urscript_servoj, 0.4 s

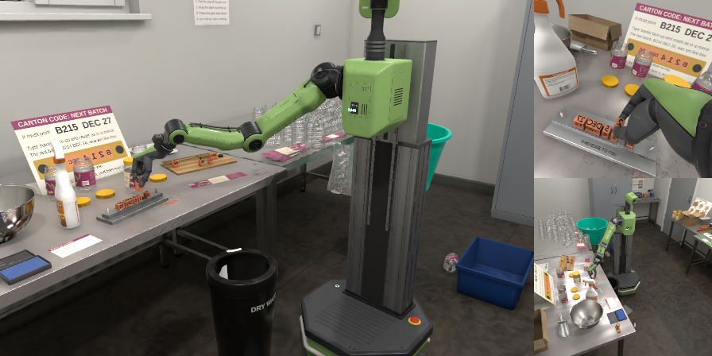R joints 39 34 64 -72 72, 642 -536 92, 37 5 -93, 18 -98 2, 5, tips 16 32 124, 16 59 126, 7 45 63, -11 43 56. Torso joints 628. Base. Camera 1394 779 614, -69 -65 -33, -68 73 -1
servoj([0.6838, 0.5947, 1.1109, -1.2569, 1.2585])
rq_move(242)
set_thumb([0.016, 0.032, 0.124])
set_index([0.016, 0.059, 0.126])
set_middle([0.007, 0.045, 0.063])
set_ring([-0.011, 0.043, 0.056])
set_torso([0.628])
set_base([0.000, 0.000, 0.0000])

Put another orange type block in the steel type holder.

servoj([0.6718, 0.6012, 1.1192, -1.2705, 1.2649])
rq_move(255)
set_thumb([0.018, 0.046, 0.120])
set_index([0.018, 0.044, 0.121])
set_base([0.000, 0.000, -0.0001])
